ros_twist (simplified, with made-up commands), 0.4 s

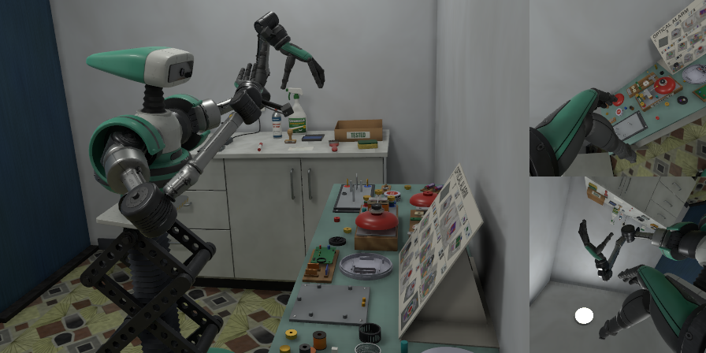R 398 -52 553, 12 57 81, -33 79 -51, 96, tips 15 -12 123, 21 106 124, 4 106 125, -13 107 122, -28 104 102. L 459 221 445, 0 0 -100, -100 0 0, 96, tips 15 12 123, 21 -106 124, 4 -106 125, -13 -107 122, -28 -104 102. Base. Camera 731 -1489 648, -23 93 -28, 97 22 -7

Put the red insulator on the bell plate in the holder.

right_twist: {linear: {x: 0.267, y: -0.148, z: -0.209}, angular: {x: 1.12, y: 2.99, z: 0.36}}
right_gripper: {position: 0.096}
right_thumb: {thumb_x: 0.000, thumb_y: 0.000, thumb_z: 0.000}
right_index: {index_x: 0.000, index_y: 0.000, index_z: 0.000}
right_middle: {middle_x: 0.000, middle_y: 0.000, middle_z: 0.000}
right_ring: {ring_x: 0.000, ring_y: 0.000, ring_z: 0.000}
right_little: {little_x: 0.000, little_y: 0.000, little_z: 0.000}
left_twist: {linear: {x: 0.000, y: 0.000, z: 0.000}, angular: {x: 0.00, y: 0.00, z: 0.00}}
left_gripper: {position: 0.096}
left_thumb: {thumb_x: 0.000, thumb_y: 0.000, thumb_z: 0.000}
left_index: {index_x: 0.000, index_y: 0.000, index_z: 0.000}
left_middle: {middle_x: 0.000, middle_y: 0.000, middle_z: 0.000}
left_ring: {ring_x: 0.000, ring_y: 0.000, ring_z: 0.000}
left_little: {little_x: 0.000, little_y: 0.000, little_z: 0.000}
cmd_vel: {linear: {x: 0.000, y: 0.000}, angular: {z: 0.000}}
